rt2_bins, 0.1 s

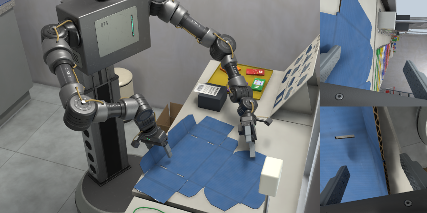R 477 -87 31, 17 25 -95, -94 -23 -23, 81. L 745 162 73, 67 -70 -24, -2 -34 94, 100. Base. Camera 1507 -935 1252, -62 52 -59, 66 75 -4

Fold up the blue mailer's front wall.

0 130 128 127 126 140 127 43 128 128 128 128 128 128 23 128 128 128
